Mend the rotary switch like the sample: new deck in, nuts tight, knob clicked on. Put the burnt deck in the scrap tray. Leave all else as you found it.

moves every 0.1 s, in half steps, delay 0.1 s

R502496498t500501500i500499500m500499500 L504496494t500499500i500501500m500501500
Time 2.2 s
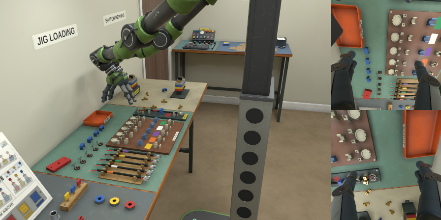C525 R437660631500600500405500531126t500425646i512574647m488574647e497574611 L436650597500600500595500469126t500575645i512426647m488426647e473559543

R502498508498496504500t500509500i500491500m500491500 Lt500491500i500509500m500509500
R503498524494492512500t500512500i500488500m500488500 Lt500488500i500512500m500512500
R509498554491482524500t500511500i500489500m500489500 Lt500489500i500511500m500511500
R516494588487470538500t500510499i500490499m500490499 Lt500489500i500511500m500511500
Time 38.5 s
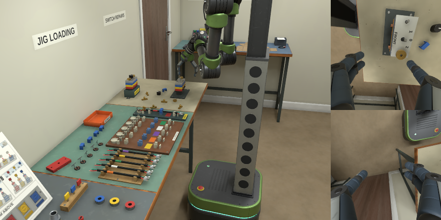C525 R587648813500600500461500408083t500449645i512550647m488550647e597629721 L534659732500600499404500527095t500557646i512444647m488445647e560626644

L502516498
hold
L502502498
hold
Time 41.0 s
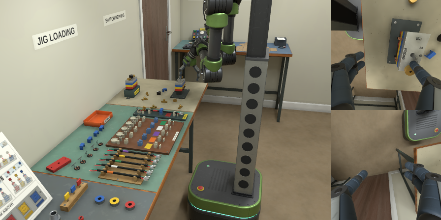C525 R586647813500600500461500408083t500449645i512550647m488550647e597629721 L538663722500600500404500527100t500562645i512444647m488445647e561628634

L506498560t500493501
L474500559
L451500523t500501500
L446500487t500507500
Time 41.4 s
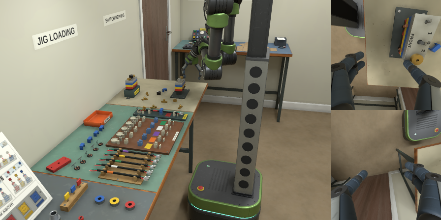C525 R587648813500600500461500408083t500449645i512550647m488550647e597629721 L540663730500600500404500527086t500548646i512444647m488445647e561627641

L465500451t500510499
L490500430t500513499
L522504427t500512498
L553500457
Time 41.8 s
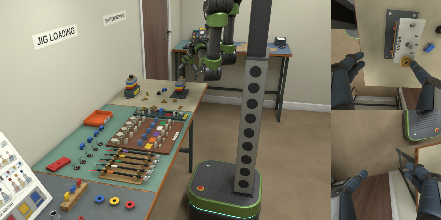C525 R587648814500600500461500408083t500449645i512550647m488550647e598629721 L535663727500600500404500529103t500565644i512444647m488445647e560627638

L556498505t500494501
L541498543t500492502
L508500562t500491502
L478498567t500492502
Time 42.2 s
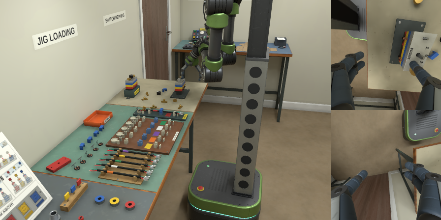C525 R586647812500600501461501408083t500449645i512550647m488550647e597629721 L541663723499600499403499524098t500560645i512444647m488445647e562628636

L453504541
L444502497t500507500
L461504455t500512499
L490502430t500514498
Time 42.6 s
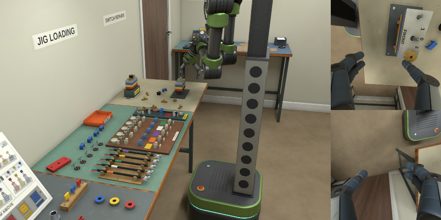C525 R588648814500600500461500408083t500449645i512550647m488550647e598629721 L537662732500600501404500528085t500546647i512444647m488445647e561627642

L522504427t500513498
L553500455
L558498504t500495501
L541500543t500493501
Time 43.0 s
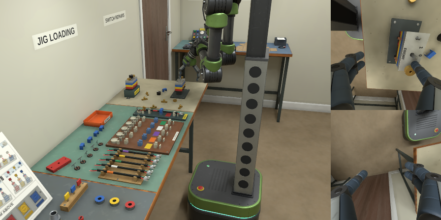C525 R586647812500600500461501408083t500449645i512550647m488550647e597629721 L538663722500600501404500527104t500566644i512444647m488445647e561628634

L506500562t500492501
L476500567t500493501
L455502543t500500501
L444502499t500508500
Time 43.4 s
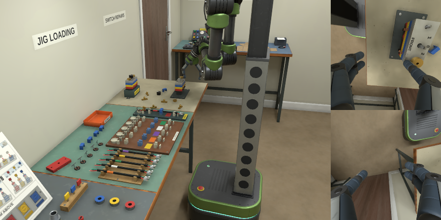C525 R587647812500600500461500408083t500449645i512550647m488550647e597629721 L540662729499600500403499525085t500546646i512444647m488445647e562627640

L461504457t500513499
L488504430t500516499
L520504427t500516498
L549502451
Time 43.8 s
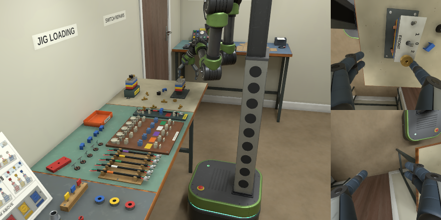C525 R587648814500600500461500408083t500449645i512550647m488550647e598629721 L535663727500600500404500529103t500565644i512444647m488445647e560627639

L556498505t500496501
L541498545t500495501
L506498562t500495501
L474500565t500497500
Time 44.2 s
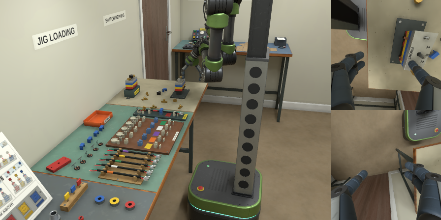C525 R587647812500600501461501408083t500449645i512550647m488550647e597629721 L542663724500600500403500526095t500557646i512444647m488445647e562628636

L447502527t500503499
L442502486t500507499
L465500449t500506499
L498498432
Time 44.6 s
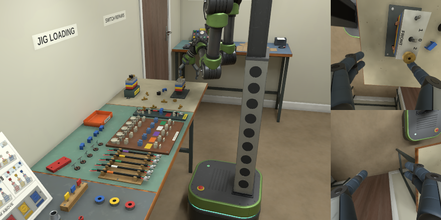C525 R587648814500600500461500408083t500449645i512550647m488550647e598629721 L535663730500600500404500528097t500559645i512444647m488445647e561627642

L537498447
L557498474t500497501
L554500515t500496501
L537500545t500496501
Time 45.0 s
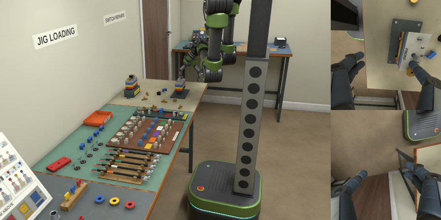C525 R587647813500600500461500408083t500449645i512550647m488550647e597629721 L539663722500600500404500527098t500560645i512444647m488445647e561628634

L502498558t500498500
L469500551
L448500517
L445500481t500506500
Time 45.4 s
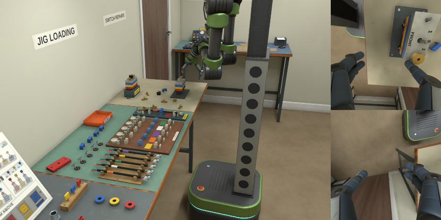C525 R587648814500600500461500408083t500449645i512550647m488550647e597629721 L540663731500600500404500527090t500552646i512444647m488445647e561627641

L467500449t500507500
L496500432t500503500
L535500445
L557498474t500496500
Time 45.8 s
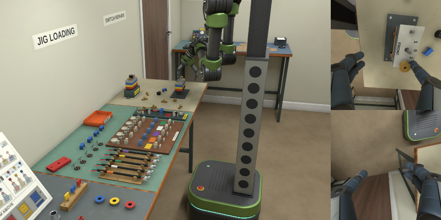C525 R586648813500600500461500408083t500449645i512550647m488550647e597629721 L534663725500600500404500528100t500562645i512444647m488445647e560628637

L556498515t500495500
L537498545
L502498558t500498500
L467500549t500501500
